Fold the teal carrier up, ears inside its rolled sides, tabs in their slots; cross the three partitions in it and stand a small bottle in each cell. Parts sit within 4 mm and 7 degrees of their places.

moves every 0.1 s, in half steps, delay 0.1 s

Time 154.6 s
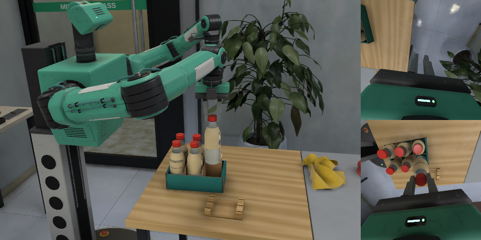C520 R524607546500600500599500483030e476560467 L533593658500600500521500598015e487577729

R498512498500500498500
R495518497
R495520497
R496524499
R496528501
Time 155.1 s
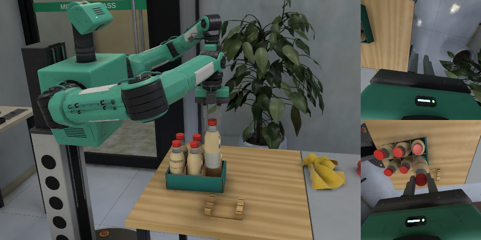C520 R524612546501600500599499483030e476563466 L533593658500600500521500598015e487577729

R498538498
R498548498
R496552499
R496548499
R496540499e504516501
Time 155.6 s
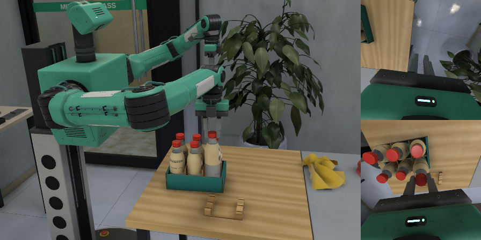C520 R524625546501600500599499483030e477571465 L533593658500600500521500598015e487577729

R498532498
R498522498
R496514499
R498504498
R498500498
